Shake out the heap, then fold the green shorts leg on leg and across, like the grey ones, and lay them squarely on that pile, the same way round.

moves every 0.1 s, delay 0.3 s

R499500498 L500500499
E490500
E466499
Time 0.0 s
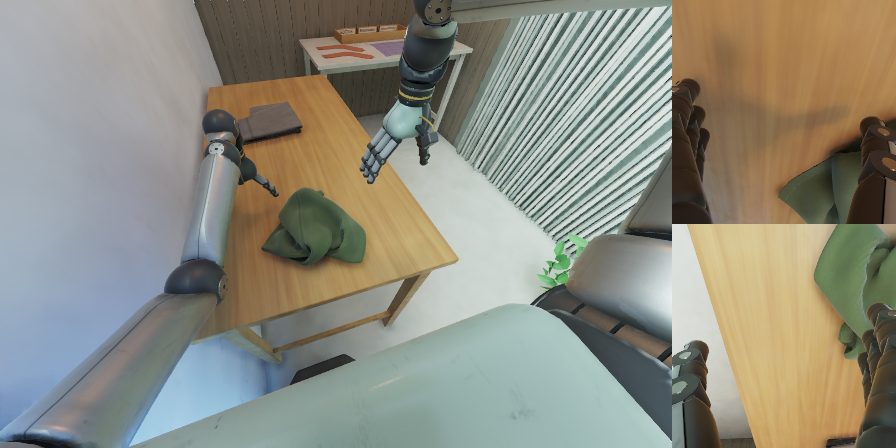C552 R537583358500600500405500468126t500425645i523574647m500574647r477574647e593497311 L433626374500600500595500531126t500576645i523426647m500426647r477426647e438598289 E482552

R500501499 L499501498 E433497
E401496
E380495
E374495
R500500498 E386495
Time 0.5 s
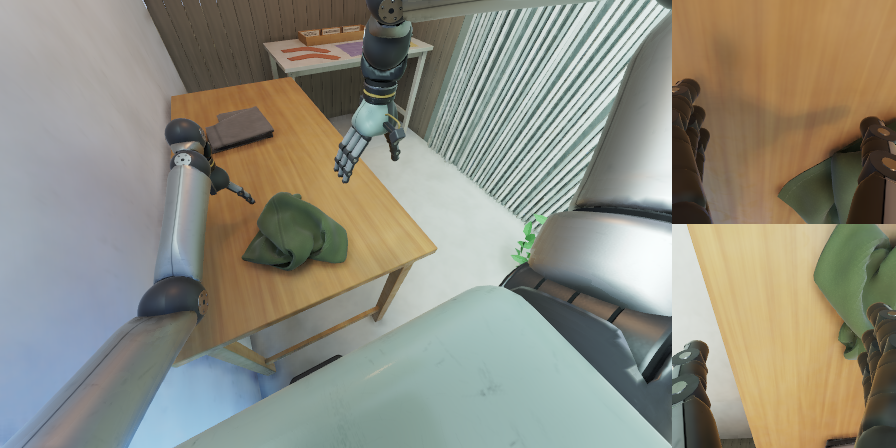C552 R514583362500600499412500453126t500425645i523574647m500574647r477574647e578497325 L409626360500600500588500547126t500576645i523426647m500426647r477426647e429598277 E472552

E412496
E448498
hold
hold
hold
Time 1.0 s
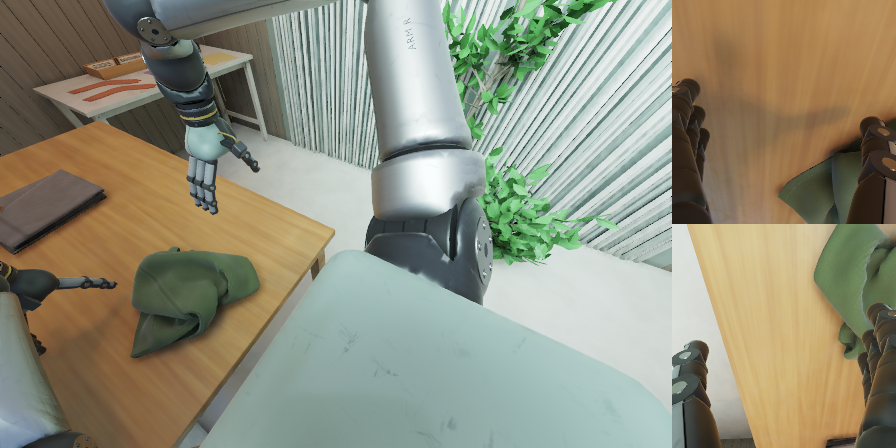C551 R442583348500600499451500413126t500425645i523574647m500574647r477574647e516498351 L354626290500600500549500587126t500576645i523426647m500426647r477426647e416599231 E440550

hold
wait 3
R501496499e497495499 L500496499e499493501
R501489499e497488499 L500489499e499486501
R500482498e497481499 L501482499e499479501
R501477498e497477498 L501477498e498475501
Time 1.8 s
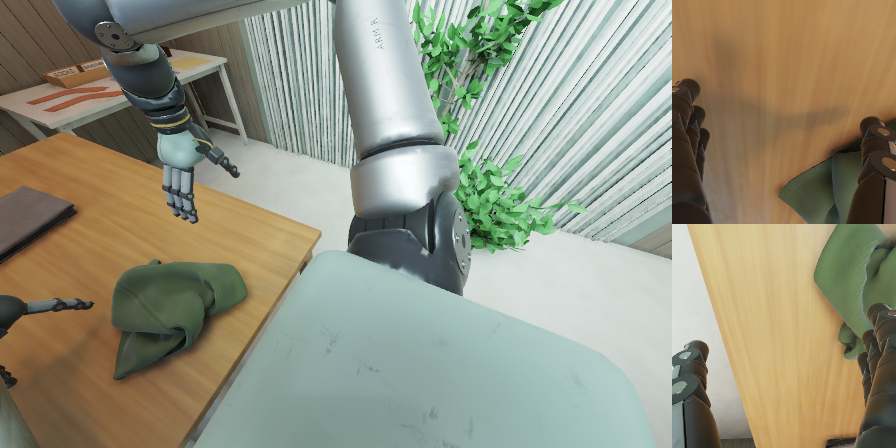C550 R433583343500600499458500409126t500425645i523574647m500574647r477574647e506498352 L350627277500600499542500591126t500576645i523426647m500426647r477426647e416599223 E435550

R501473498e498475497 L501473498e497474502
R501476498e498477497 L501476499e498475502
R500480498e497478498 L501479499e498476502
R500482499e497479499 L500481499e499477501
R500481499e497480499 L500481499e499477501
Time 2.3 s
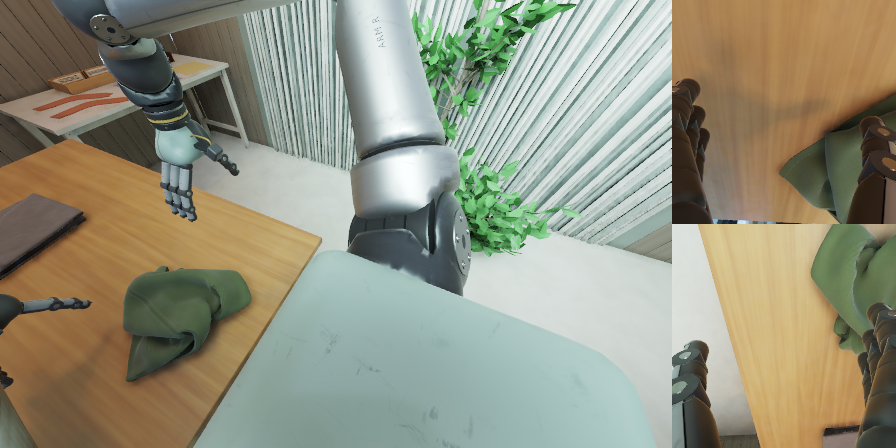C550 R433582343500600499458500409126t500425645i523574647m500574647r477574647e506497352 L350625277500600500542500591126t500576645i523426647m500426647r477426647e416598223 E435550

R501481499e497480499 L501481499e499477501
R501480498e498479499 L501481498e499477501
R501479498e497478499 L501480498e498476501
R501480498e497479499 L501480498e498476501
R501482499e497480499 L500482498e499477501
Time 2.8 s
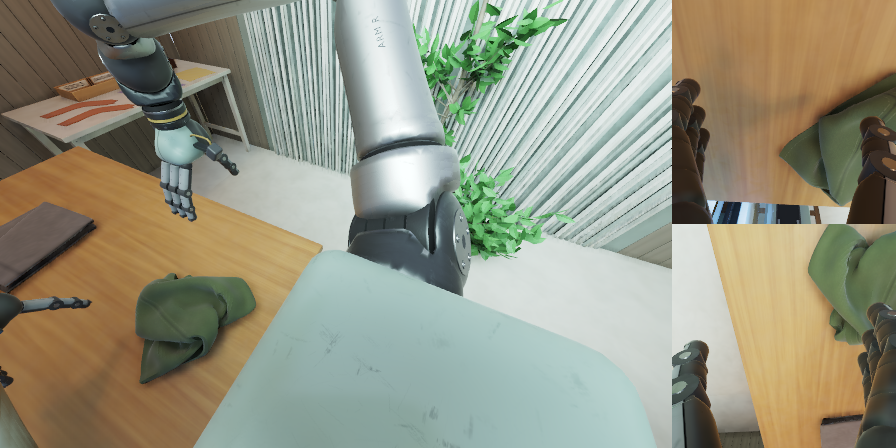C550 R433582343500600499458500409126t500425645i523574647m500574647r477574647e506498351 L350625277500600500542500591126t500576645i523426647m500426647r477426647e416599223 E435550

R501487499e496482501 L500486499e500479501
R501494498e496489500 L501493499e500486501
hold
hold
R500499499
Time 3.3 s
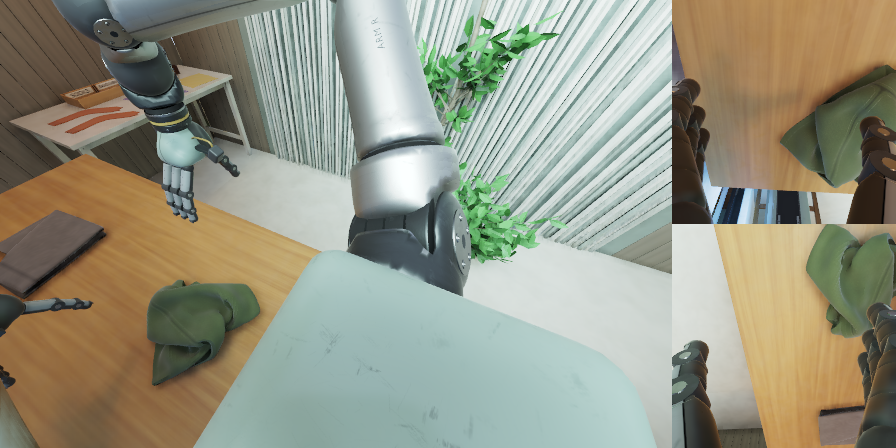C550 R433583343500600499459500409126t500425645i523574647m500574647r477574647e506499352 L350626277500600500542500591126t500576645i523426647m500426647r477426647e416599223 E435550

hold
hold
B500497500
B500491500
B499483500
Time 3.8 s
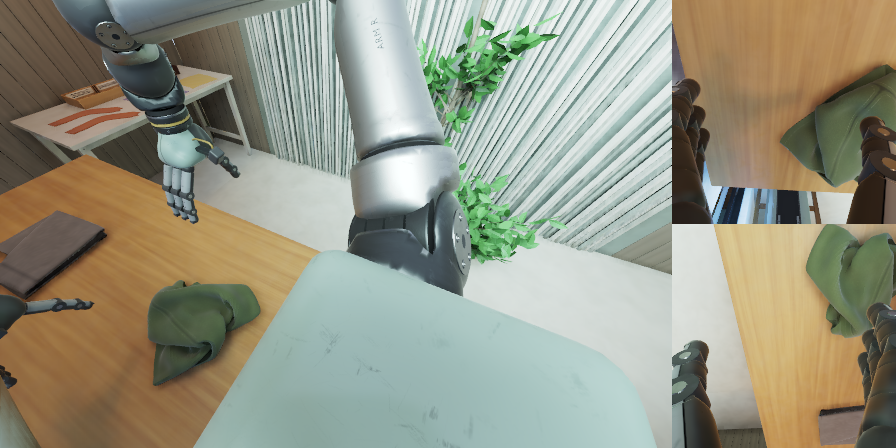C550 R433583343500600499458500409126t500425645i523574647m500574647r477574647e506498352 L350626277500600500542500591126t500576645i523426647m500426647r477426647e416599223 E435550

B499475500
R503501502 B498467499
B498460499
B498454500
B498449500
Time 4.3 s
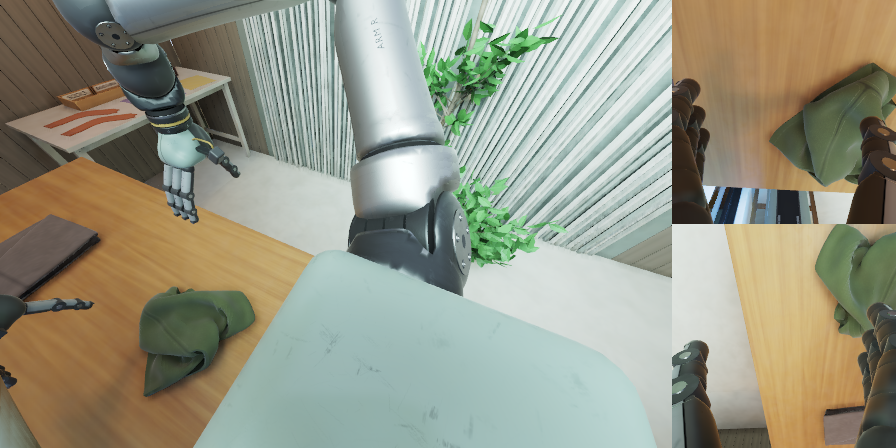C550 R433583343500600500458500409126t500425645i523574647m500574647r477574647e505498351 L350626278500600500542500591126t500576645i523426647m500426647r477426647e416599223 E435550

B497444499
B497440499
B497437499
B498436499
B498436499
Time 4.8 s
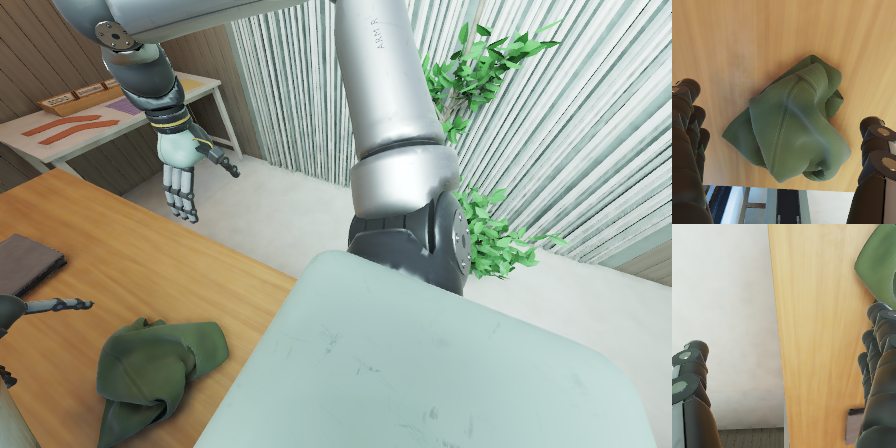C550 R433583343500600500458500409126t500425645i523574647m500574647r477574647e506498353 L350627277500600500542500591126t500576645i523426647m500426647r477426647e416599224 E435550

B497435500
B497437500
B497440499
B497442499
B498446500
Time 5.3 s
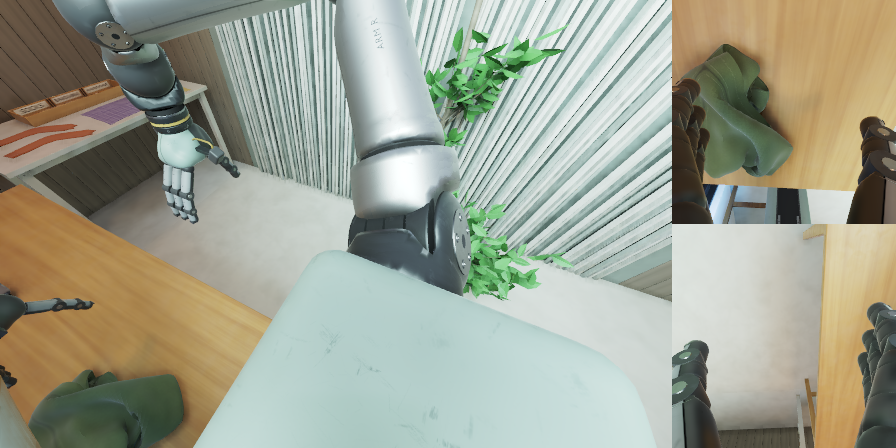C550 R433583343500600499458499409126t500425645i523574647m500574647r477574647e504498349 L350626277500600499542501591126t500576645i523426647m500426647r477426647e415599220 E435550

B498452499
B498458499
B498465500
B499472500
B499480500
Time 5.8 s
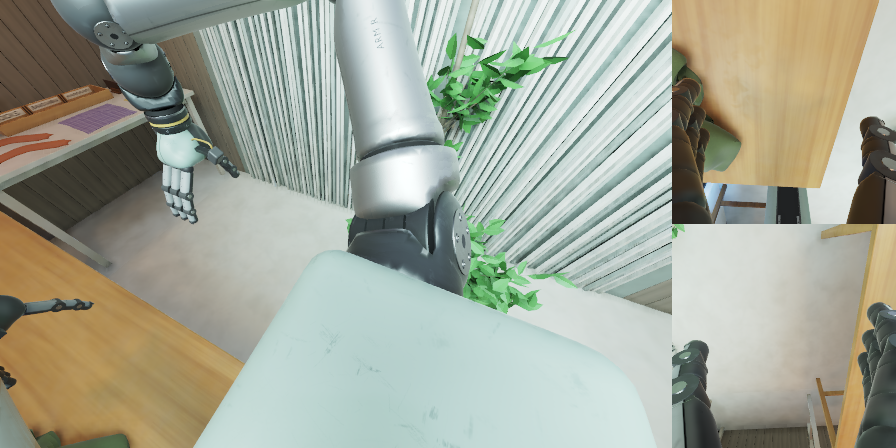C551 R432583342500600499458499409126t500425645i523574647m500574647r477574647e504498349 L350626277500600499542501591126t500576645i523426647m500426647r477426647e415599220 E435550

B499488500
hold
B500497504
B501494510
B501490518
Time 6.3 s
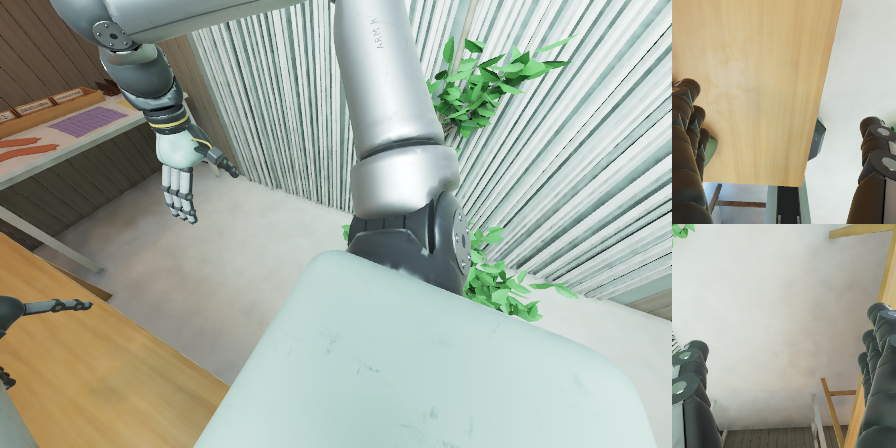C551 R432583342500600499458499409126t500425645i523574647m500574647r477574647e505498351 L350626277500600499542501591126t500576645i523426647m500426647r477426647e416599222 E435550

B500486524
B500482531
B501479537
B501476543
B501472550
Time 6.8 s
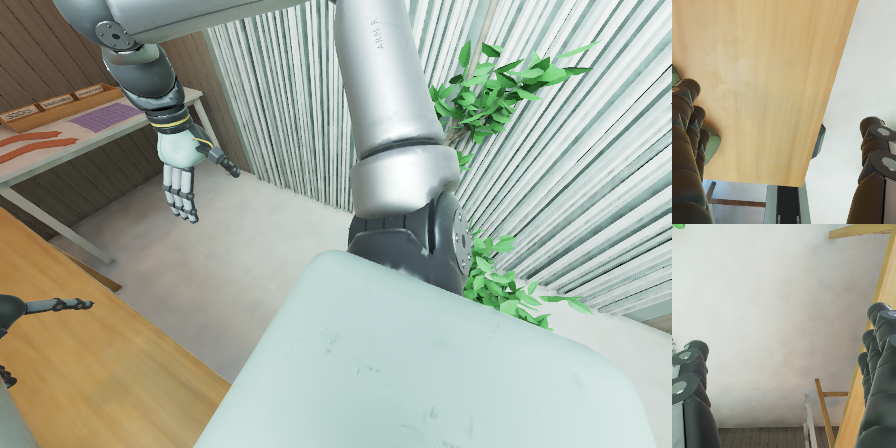C550 R433583343500600499458500409126t500425645i523574647m500574647r477574647e507498351 L350626277500600500542500591126t500576645i523426647m500426647r477426647e416599224 E435550

B501469555
B502466560
B502463564
B503461569
B503459572
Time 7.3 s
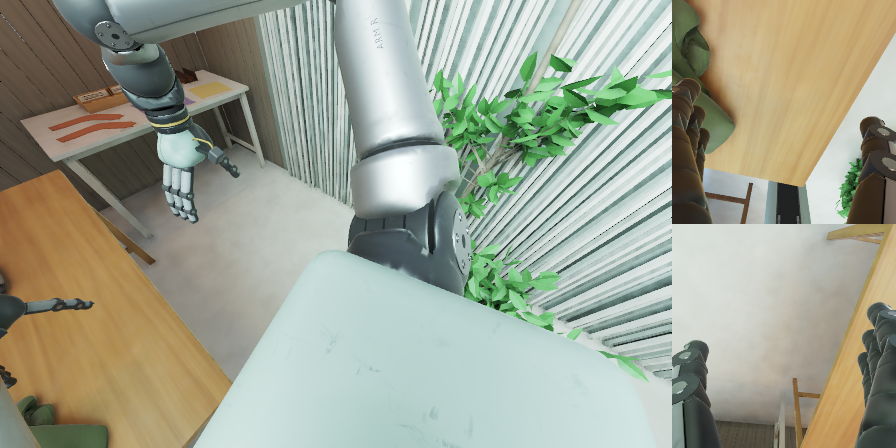C550 R433583343500600499458500409126t500425645i523574647m500574647r477574647e508498351 L350626277500600500542500591126t500576645i523426647m500426647r477426647e415599224 E435550

B503457577
B503455580
B504454582
B504454581
B504453584
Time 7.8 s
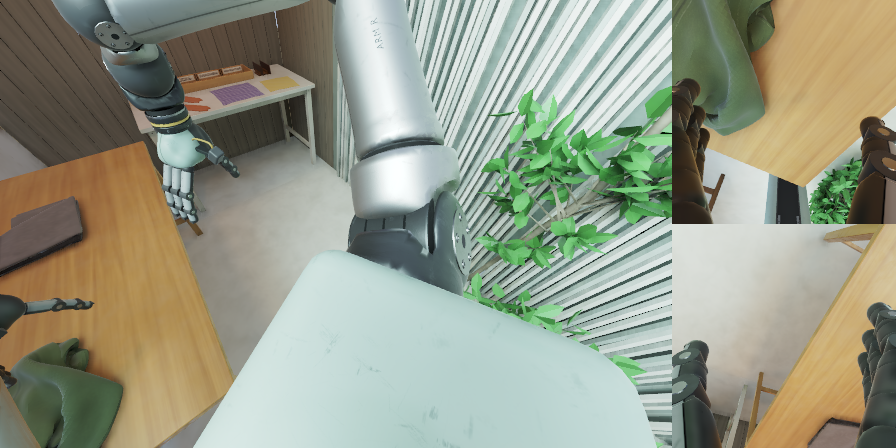C550 R432583343500600499458500409126t500425645i523574647m500574647r477574647e509498350 L350626277500600500542500591126t500576645i523426647m500426647r477426647e415599224 E435550

B503453584
B503453583
B503453582
B504454582
B504455581
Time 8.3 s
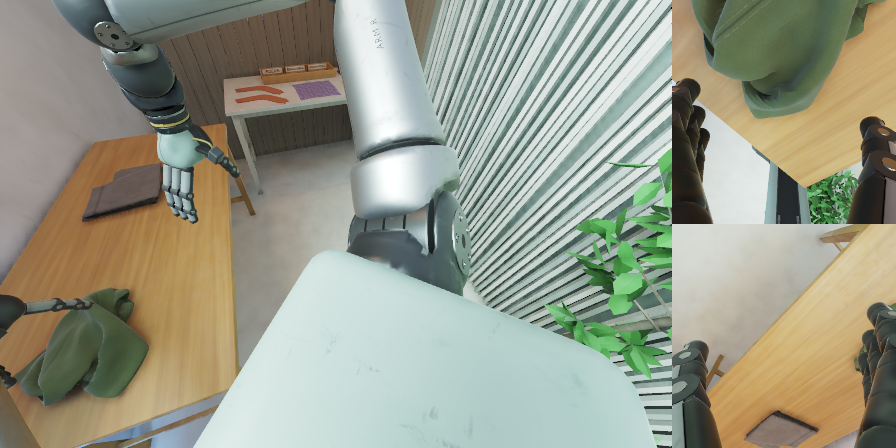C550 R432583343500600499458500409126t500425645i523574647m500574647r477574647e505498352 L350626277500600500542500591126t500576645i523426647m500426647r477426647e416599223 E435550

B503456578
B503458574
B503460571
B502463566
B502465562
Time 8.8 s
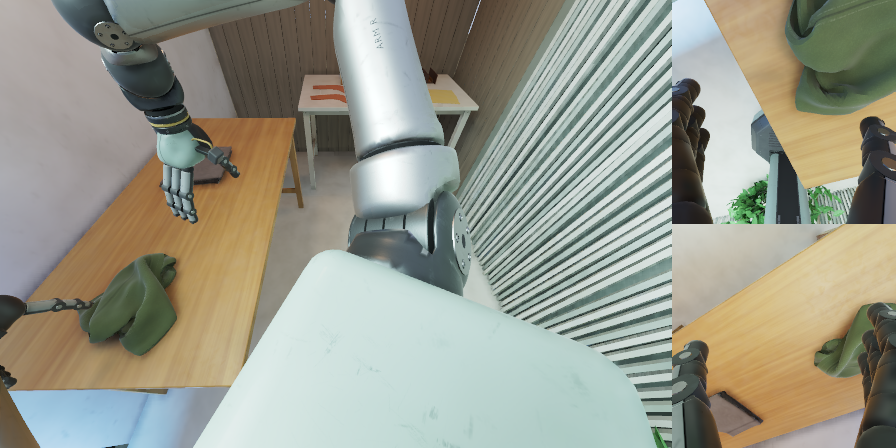C550 R432583343500600499458500409126t500425645i523574647m500574647r477574647e508498350 L350626277500600500542500591126t500576645i523426647m500426647r477426647e415599224 E435550

B502468558
B501471552
B501474546
B501477540
B501481534
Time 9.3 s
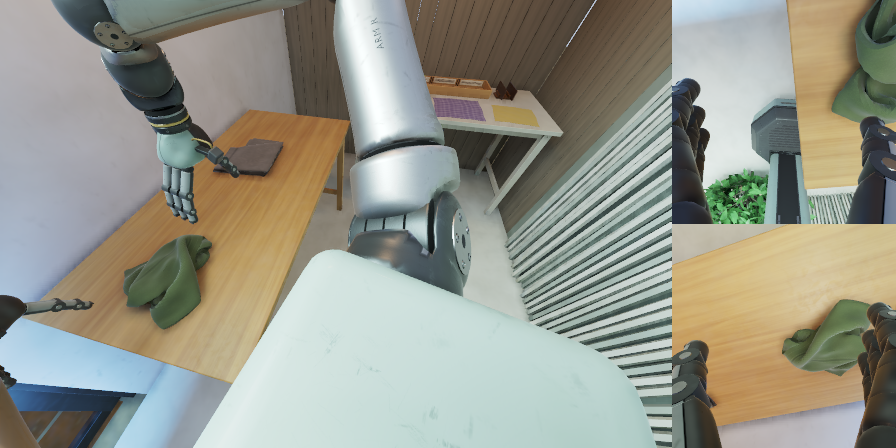C551 R432583343500600499458500409126t500425645i523574647m500574647r477574647e507498350 L350626277500600500542500591126t500576645i523426647m500426647r477426647e415599223 E435550

B500484528
B500488521
B500492514
B500496507
B500496502
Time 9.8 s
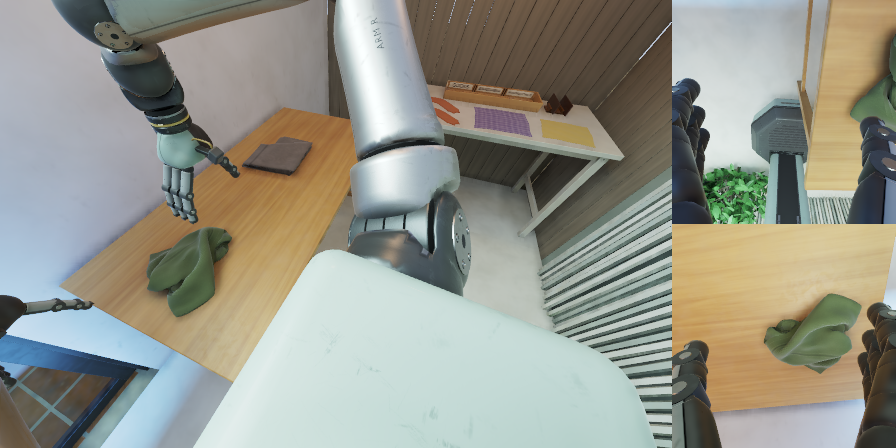C551 R433583343500600499458500409126t500425645i523574647m500574647r477574647e506498351 L350626277500600500542500591126t500576645i523426647m500426647r477426647e416599223 E435550

B501491499
B501482499
B501472500
B502462500
B503454500
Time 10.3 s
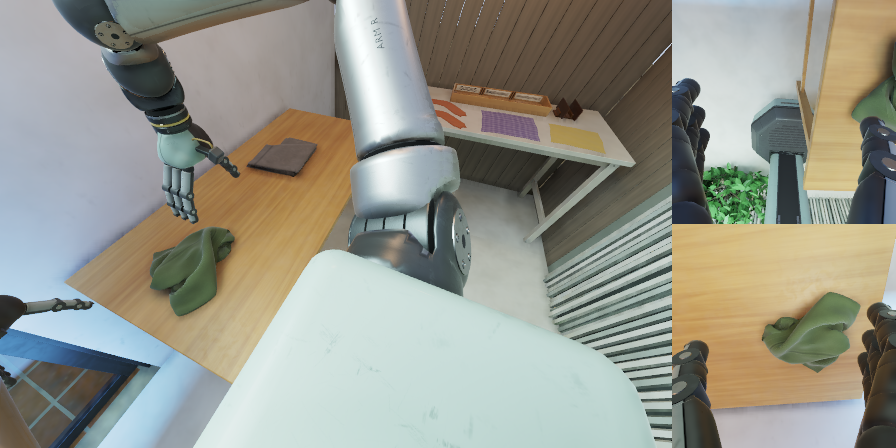C550 R433583343500600500459500409126t500425645i523574647m500574647r477574647e506498353 L350626278500600500542500591126t500576645i523426647m500426647r477426647e416599224 E435550

B503449500
B503444500
B504440499
B504438499
B503437500
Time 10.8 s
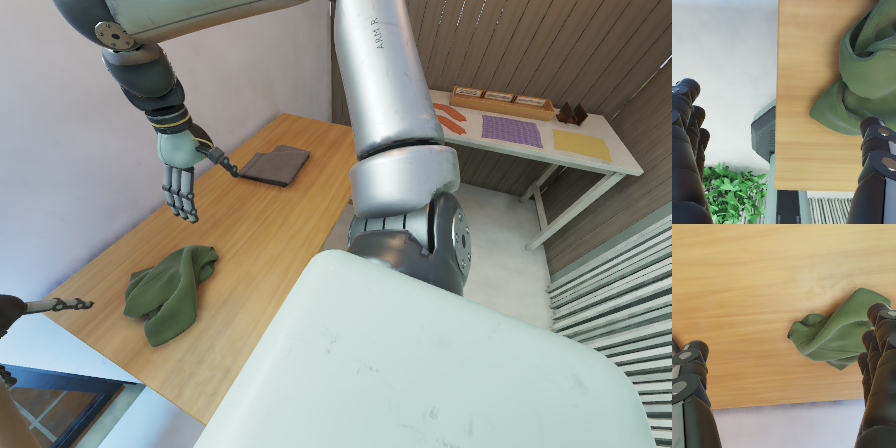C550 R433583343500600499458500409126t500425645i523574647m500574647r477574647e505498349 L350626277500600500542500591126t500576645i523426647m500426647r477426647e415599221 E435550

B503438500
B504440500
B504444500
B503450500
B502457499
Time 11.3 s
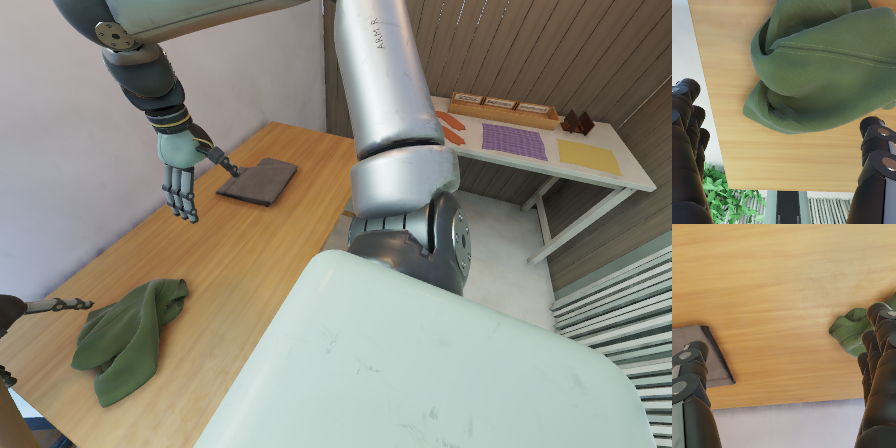C551 R433583343500600499458499409126t500425645i523574647m500574647r477574647e504498349 L350626277500600499542501591126t500576645i523426647m500426647r477426647e415599220 E435550

B502464499
B501472500
B501481500
B501491500
hold
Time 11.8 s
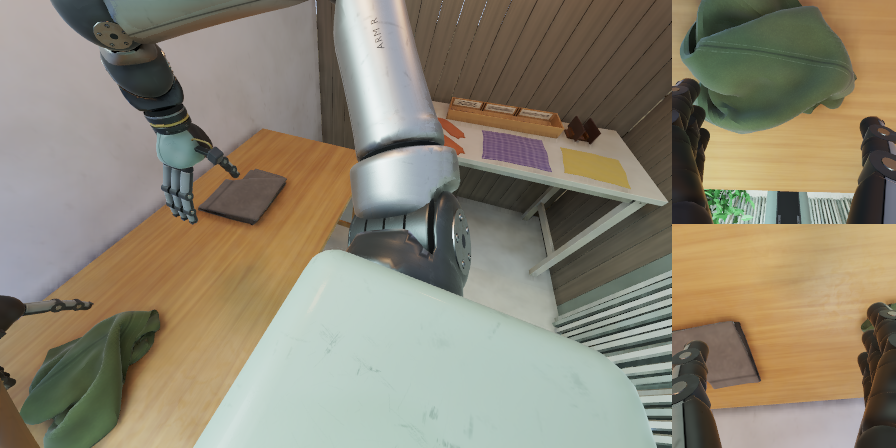C551 R432583342500600499458499409126t500425645i523574647m500574647r477574647e505498350 L350626277500600499542501591126t500576645i523426647m500426647r477426647e415599221 E435550

hold
hold
hold
hold
hold
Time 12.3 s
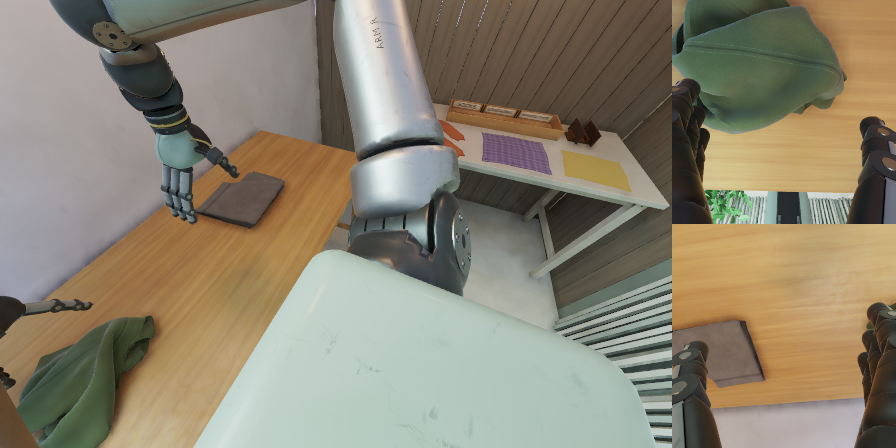C550 R432583342500600499459500409126t500425645i523574647m500574647r477574647e506498352 L350626277500600500542500591126t500576645i523426647m500426647r477426647e416599223 E435550

hold
hold
hold
hold
E510501
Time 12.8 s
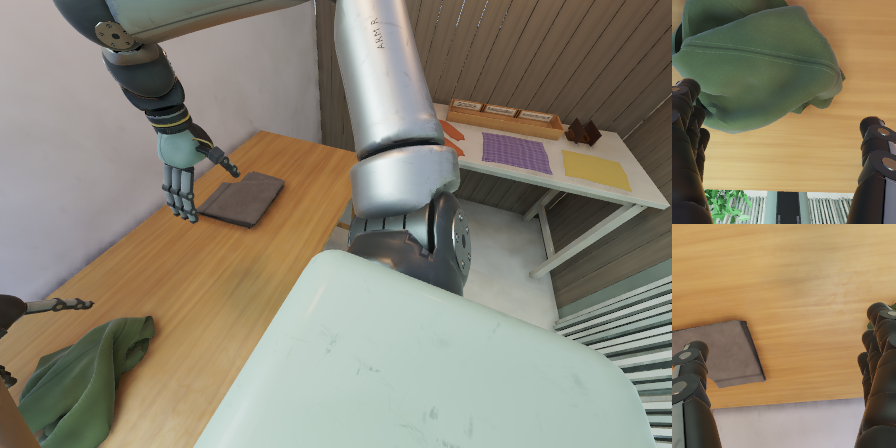C550 R433583343500600499458499409126t500425645i523574647m500574647r477574647e506498352 L350626277500600499542500591126t500576645i523426647m500426647r477426647e416599223 E435550

E533504
E565508
E598512
E624515
E640517
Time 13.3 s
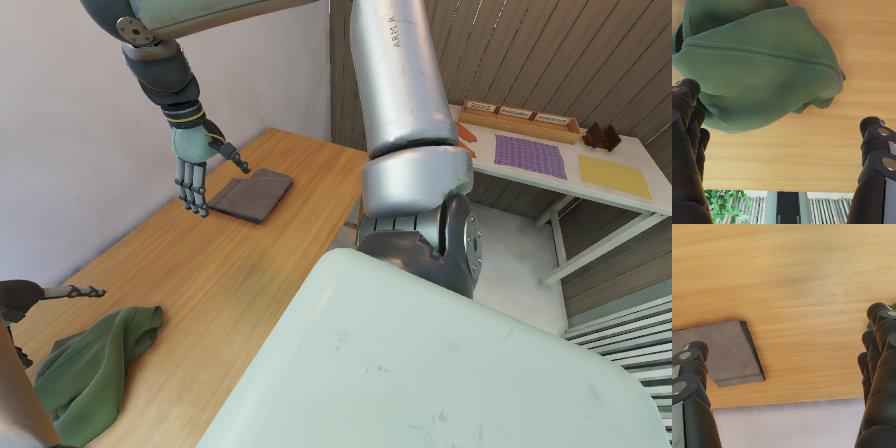C551 R441583348500600499452500412126t500425645i523574647m500574647r477574647e515498351 L354626289500600500549500587126t500576645i523426647m500426647r477426647e416599230 E439551

E644518
E635517
E615514
E584510
E549506
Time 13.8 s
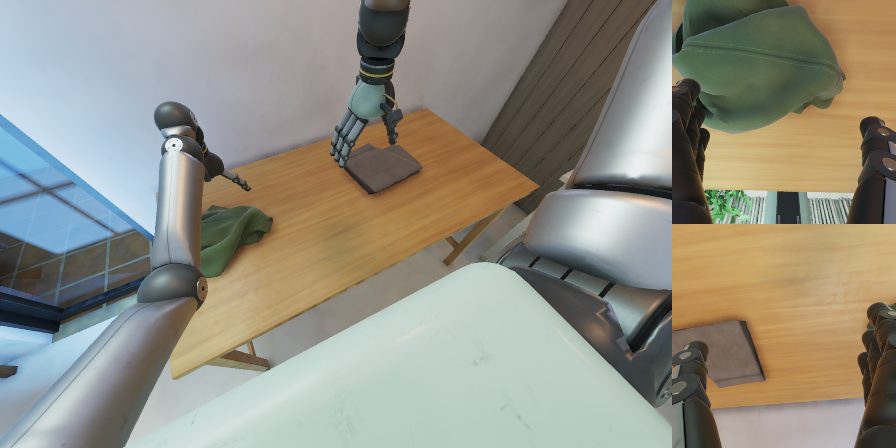C556 R529581361500600499407500463126t500425645i523574647m500574647r477574647e588496317 L424625370500600500593500537126t500576645i523426647m500426647r477426647e435597286 E479555

hold
hold
hold
hold
hold
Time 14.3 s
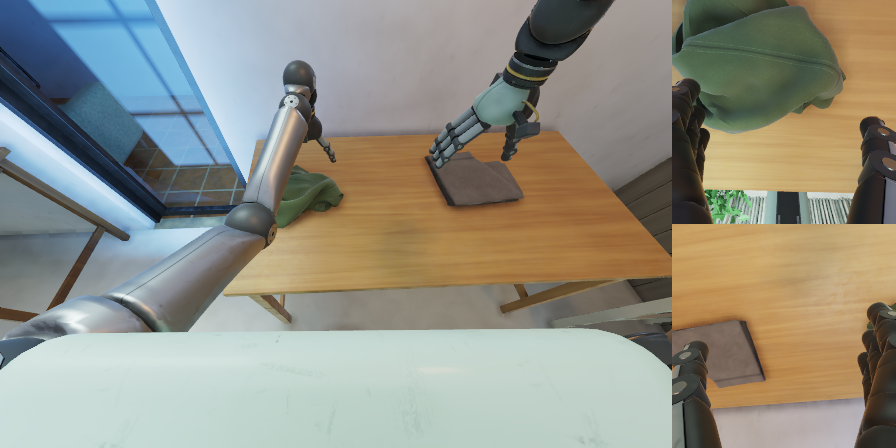C558 R574581343500600500400500499126t500425645i523574647m500574647r477574647e613495281 L479624390500600500600500501126t500576645i523426647m500426647r477426647e458596307 E500558

hold
B501499500
B509495503
B521489509
B530484513
B534482514
B530485512
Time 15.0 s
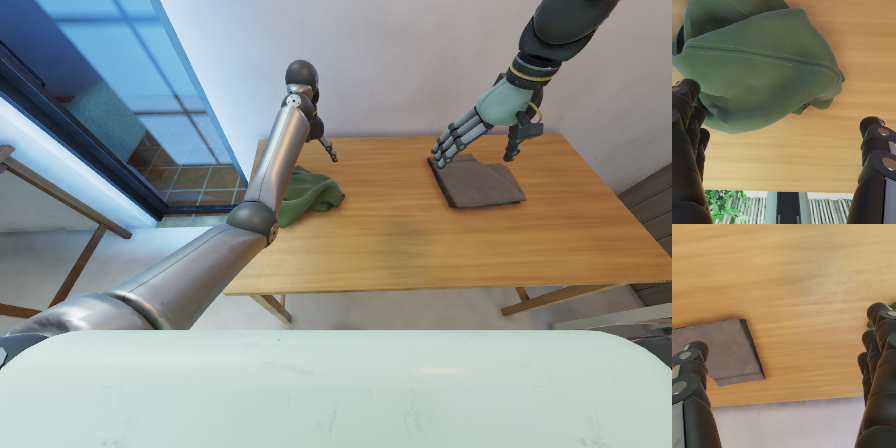C558 R574580343500600500400500499126t500425645i523574647m500574647r477574647e614496281 L480623391500600500600500501126t500576645i523426647m500426647r477426647e459596308 E500558

B519490508
hold
hold
hold
hold
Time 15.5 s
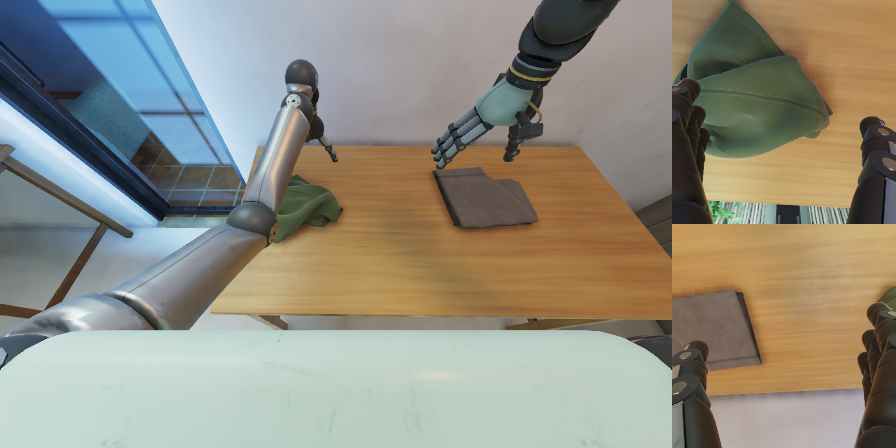C559 R574581342499600499400499499126t500425645i523574647m500574647r477574647e612495277 L479625388499600499600501501126t500576645i523426647m500426647r477426647e457596304 E500558

hold
hold
hold
hold
hold
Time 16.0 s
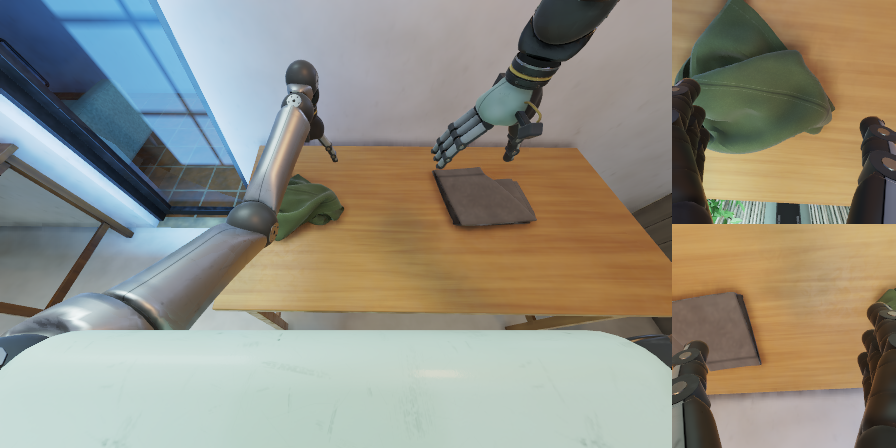C559 R574581343500600499400500499126t500425645i523574647m500574647r477574647e613495280 L480624390500600500600500501126t500576645i523426647m500426647r477426647e459596307 E500558

hold
L489505503503505500500
L480508506506509501500
L475508506507511502500
L475506505507511502500
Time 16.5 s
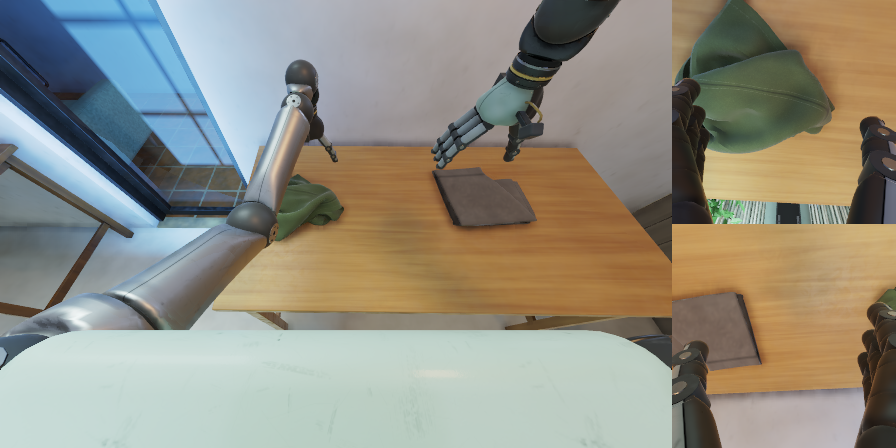C558 R574580343500600500400500499126t500425645i523574647m500574647r477574647e613495281 L479624390500600501600500500126t500576645i523426647m500426647r477426647e459596307 E500558

L476506503507511502500
L477506503507511503500
L476505503507512504500
L476505503507512504500
L476504502507511505500
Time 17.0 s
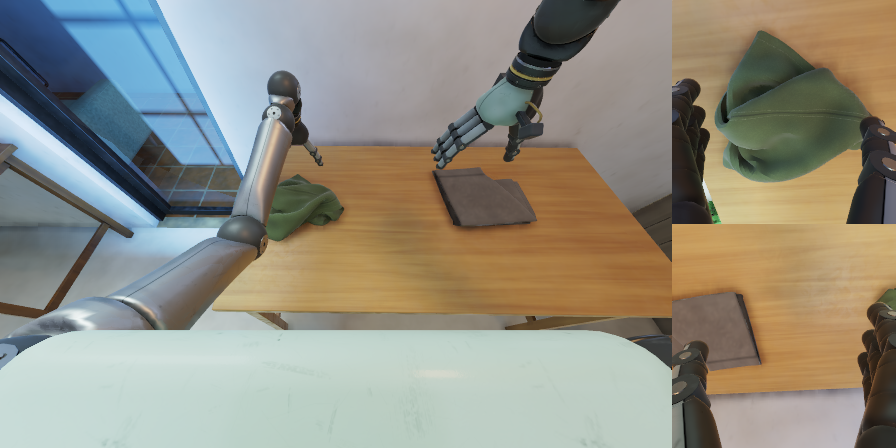C558 R574581343500600500400500499126t500425645i523574647m500574647r477574647e614495280 L467627393497599514598506479126t500576645i523426647m500426647r477426647e452603303 E500558

L477503501506511505500
L477503500506512506500
L477502500506512506500
L477501499506512507500
L479499499506512507500
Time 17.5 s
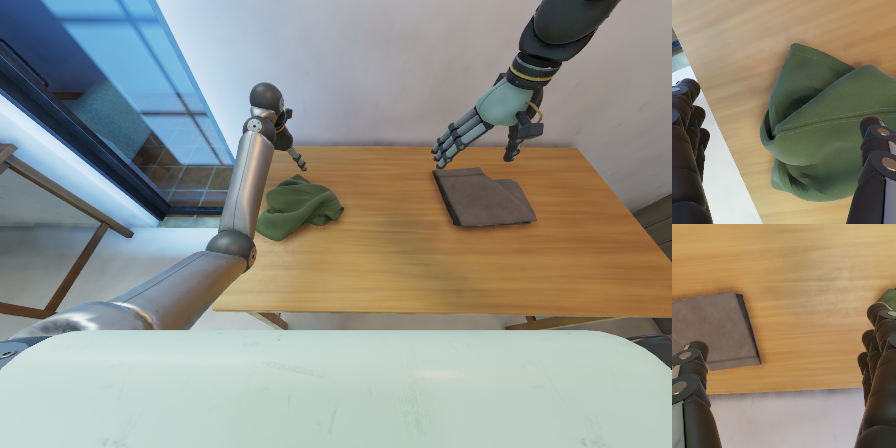C558 R574581343500600499400500499126t500425645i523574647m500574647r477574647e614495280 L455629395493596525591517461126t500576645i523426647m500426647r477426647e445609298 E500558

L479500498506512507500
L480499498506512508500
L480498497505511509500
L481497496505512509500
L482496496505512509500
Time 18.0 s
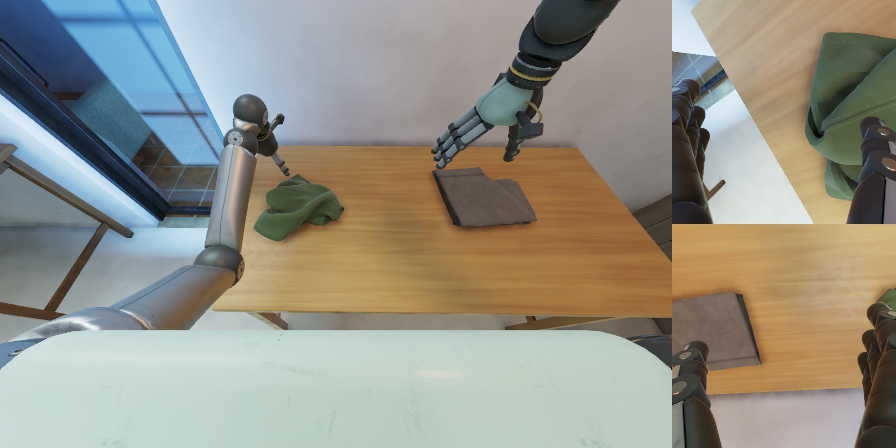C558 R574581343500600499400500499126t500425645i523574647m500574647r477574647e614495280 L444629396488592538576533444126t500576645i523426647m500426647r477426647e438615292 E500558

L482496496505512510500
L483495496505512510500
L484495494505512510500
L485493494504512511500
L486493494504512512500
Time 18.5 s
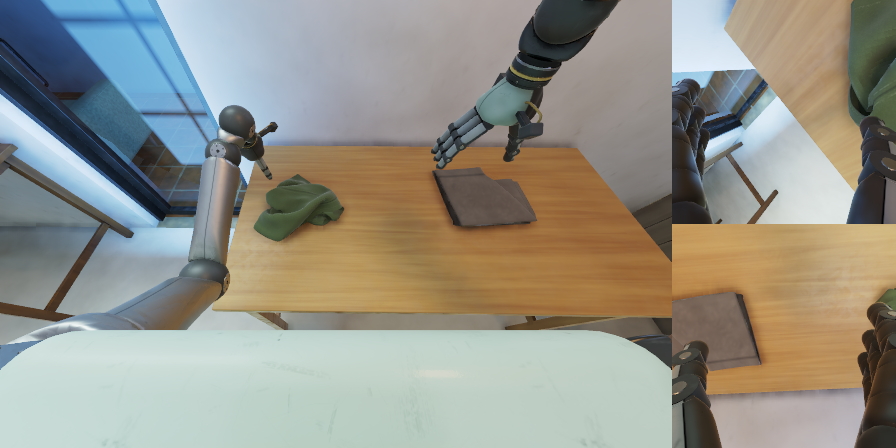C558 R574581343500600499400500499126t500425645i523574647m500574647r477574647e614495281 L434627395482585550554551433126t500576645i523426647m500426647r477426647e430619286 E500558

L488493493504512512500
L489492493504513512500
L490491493504512512500
L491491492504512512500
L492491492503512513500
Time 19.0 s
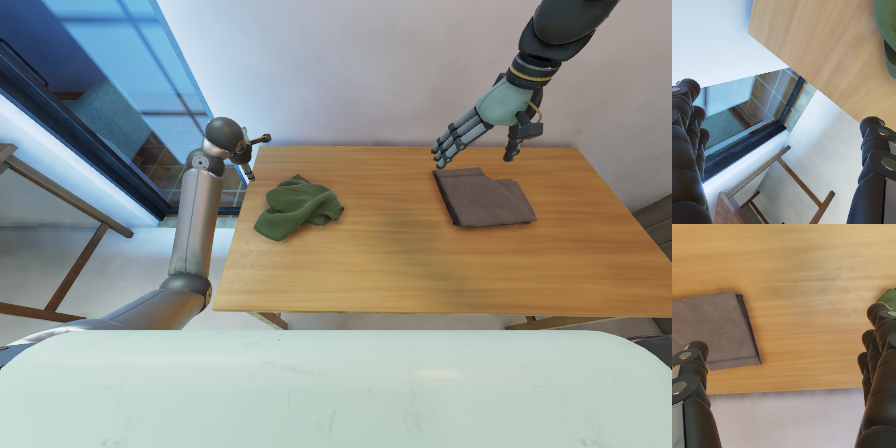C558 R574581343500600499400500499126t500425645i523574647m500574647r477574647e614495281 L425622392477575562522566428126t500576645i523426647m500426647r477426647e421621280 E500558

L493490492503512513500
L494489491503512514500
L496489490503512514500
L497489490503512514500e475490493
L499490490503512513500
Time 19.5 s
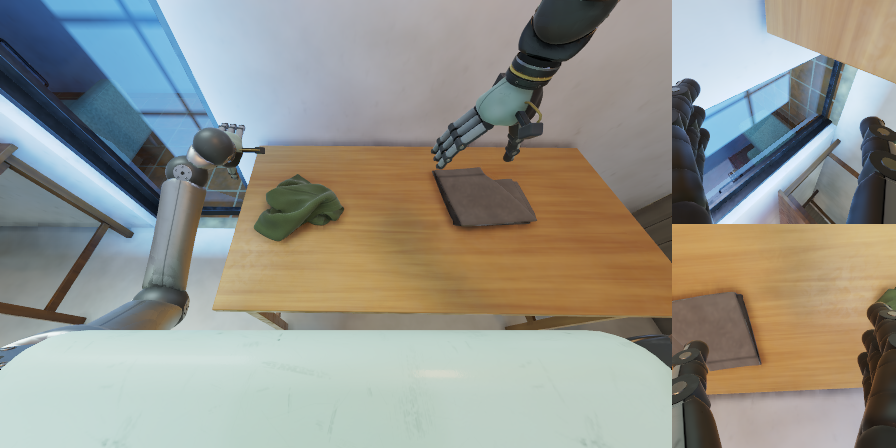C558 R574581343500600499400500499126t500425645i523574647m500574647r477574647e614495281 L421616388476565572488572431126t500576645i523426647m500426647r477426647e410621273 E500558

L499494494502508508500
hold
hold
hold
hold
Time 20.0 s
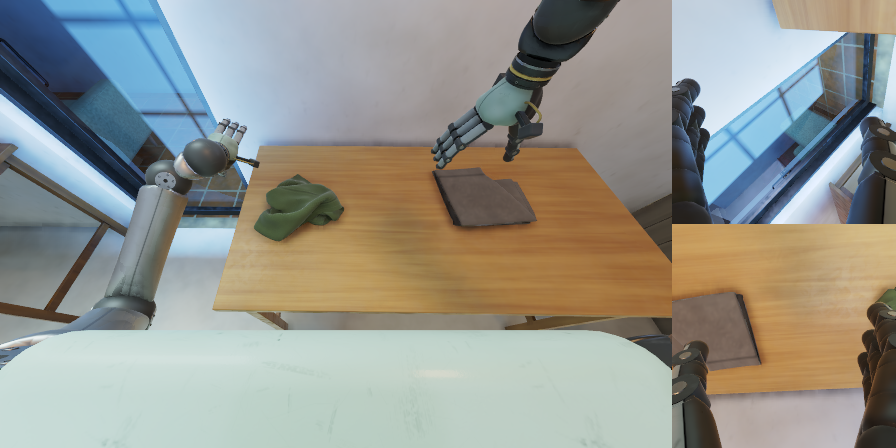C558 R574581343500600500400500499126t500425645i523574647m500574647r477574647e614495281 L420611384477557579461569439126t500576645i523426647m500426647r477426647e398616268 E500558

R501501499
R503502499501499501500
R505505500502498501500
R509508501502498502500
R512510502503497503500e509504493
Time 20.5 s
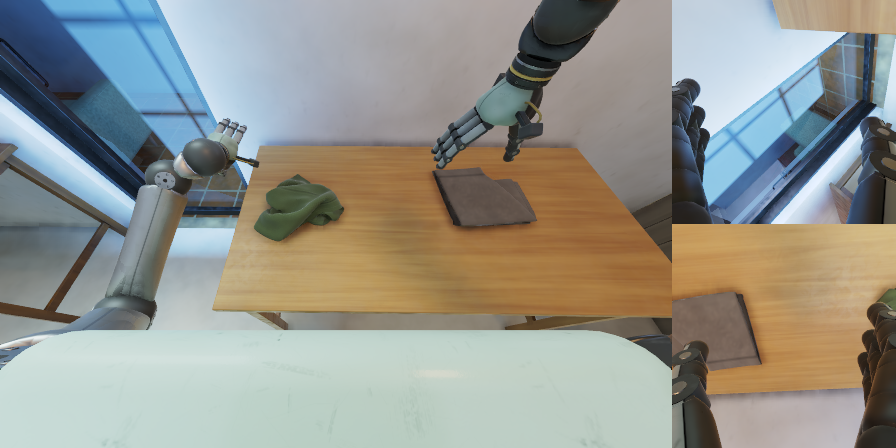C558 R575581343499600500400499499126t500425645i523574647m500574647r477574647e614495281 L420611384477557579461569439126t500576645i523426647m500426647r477426647e398616268 E500558

R514513502504496503500e511505490
R515516502505495504500e514509489
R516518502506494505500e518512487
R516521502507494505500e520514485
R516524501508494506500e521517484
